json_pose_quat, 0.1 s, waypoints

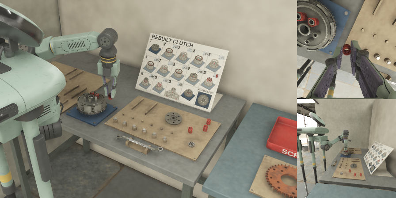R 568 -6 132, 0 0 -100, 50 -86 0, 16. Base. Camera -301 -855 856, 68 50 -53, 61 -79 3
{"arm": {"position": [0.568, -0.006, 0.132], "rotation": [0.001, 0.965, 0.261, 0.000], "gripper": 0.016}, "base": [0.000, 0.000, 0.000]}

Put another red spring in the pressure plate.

{"arm": {"position": [0.554, 0.063, 0.134], "rotation": [0.000, 0.976, 0.219, 0.002], "gripper": 0.012}, "base": [0.000, 0.000, 0.001]}
